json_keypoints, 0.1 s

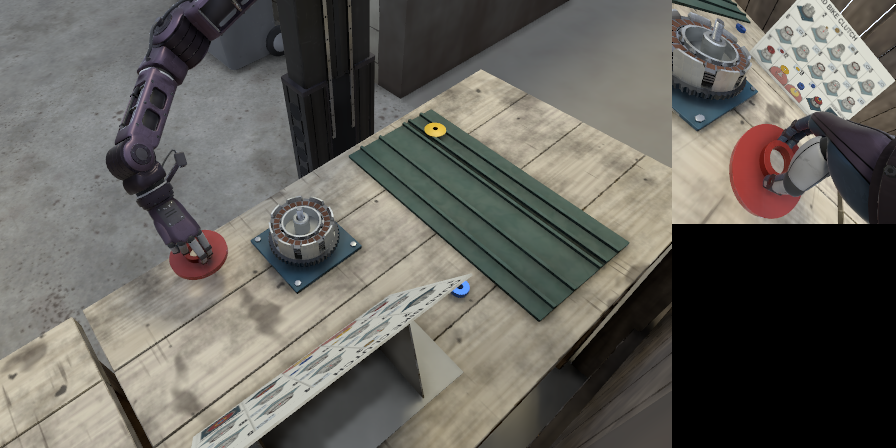R 248 -607 88, 0 0 -100, 100 6 0, 42, tips 13 11 104, 20 66 105, 5 67 105, -8 34 48, -18 34 43. Base. Camera 842 -694 792, -51 36 -78, 63 78 -5
{"arm": {"points": [247.8, -606.5, 208.0, 217.0, -609.0, 87.9, 279.2, -605.1, 88.1], "thumb": [12.9, 11.4, 104.4], "index": [20.2, 65.9, 105.1], "middle": [5.4, 66.7, 105.2], "ring": [-8.1, 34.4, 48.1], "little": [-18.0, 34.0, 43.1]}, "base": [0.0, 0.0, 0.000]}

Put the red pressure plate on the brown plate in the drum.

{"arm": {"points": [259.9, -573.2, 248.4, 237.0, -577.0, 128.3, 283.7, -570.3, 128.5], "thumb": [15.9, 42.4, 96.4], "index": [18.2, 50.9, 102.1], "middle": [4.4, 50.7, 100.2], "ring": [-8.2, 34.4, 48.1], "little": [-17.6, 33.8, 43.2]}, "base": [0.1, 0.1, 0.000]}
